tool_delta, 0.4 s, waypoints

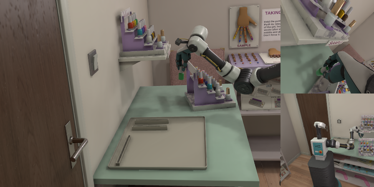R 177 464 1777, -10 99 9, -42 -12 90, 9, tips 15 35 124, 24 61 126, 6 56 125, -10 43 56, -22 42 51. Base. Camera 691, -3 31 95, 100 8 0

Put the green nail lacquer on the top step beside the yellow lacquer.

R413575420497501547491t502512497i498490496m500498499r500500500l500500500 B500500500
